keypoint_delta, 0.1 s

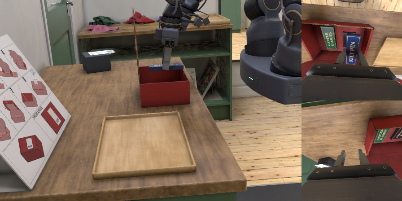R 51 271 1481, -50 87 -2, 3 0 -100, 41. L 30 287 1224, -17 98 -1, 3 0 -100, 35. Base. Camera 407, -2 31 95, 100 6 0

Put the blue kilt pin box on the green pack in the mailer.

R500500500500500500500500500 L495501552500500508499499496 B500500500
